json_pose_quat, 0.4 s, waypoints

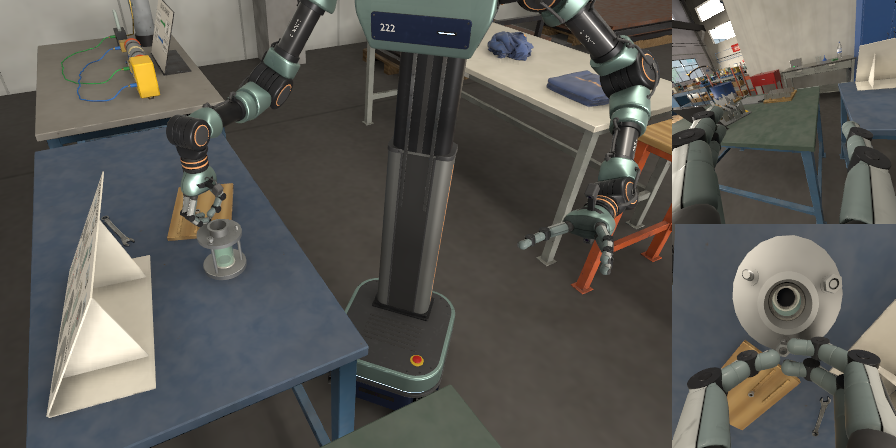R 482 -407 123, 0 0 -100, 96 -28 0, 4, tips 0 -13 130, 12 11 131, -12 4 129. L 468 381 247, 91 -40 -7, -41 -87 -28, 126, tips 0 75 145, 12 -74 147, -12 -74 147. Base. Camera 1235 228 808, -75 -29 -60, -36 93 0
{"right": {"position": [0.482, -0.407, 0.123], "rotation": [0.002, -0.799, -0.601, -0.001], "gripper": 0.004, "thumb": [0.000, -0.013, 0.130], "index": [0.012, 0.011, 0.131], "middle": [-0.012, 0.004, 0.129]}, "left": {"position": [0.468, 0.381, 0.247], "rotation": [0.046, 0.688, -0.250, 0.680], "gripper": 0.126, "thumb": [0.000, 0.075, 0.145], "index": [0.012, -0.074, 0.147], "middle": [-0.012, -0.074, 0.147]}, "base": [0.000, 0.000, 0.000]}

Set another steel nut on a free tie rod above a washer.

{"right": {"position": [0.482, -0.406, 0.117], "gripper": 0.000, "thumb": [0.000, -0.011, 0.128], "index": [0.012, 0.005, 0.128]}}
